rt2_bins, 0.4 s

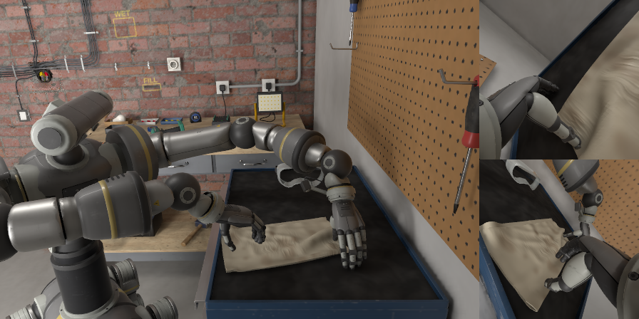R 645 208 61, 9 15 -98, 30 94 18, 43, tips 13 12 105, 18 67 105, 3 67 106, -11 68 102, -23 69 92. L 781 387 11, 3 2 -100, -75 66 -1, 81, tips 13 13 102, 18 -88 104, 4 -92 105, -11 -89 102, -24 -87 86. Camera 1143 -222 508, -71 61 -36, 67 74 -5

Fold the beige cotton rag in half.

0 128 128 128 128 128 128 120 128 128 128 128 128 128 128 128 128 128 128 128 128 128 128 132 125 129 125 125 129 0 128 123 129 128 130 128 128 130 128 128 132 128 128 130 129
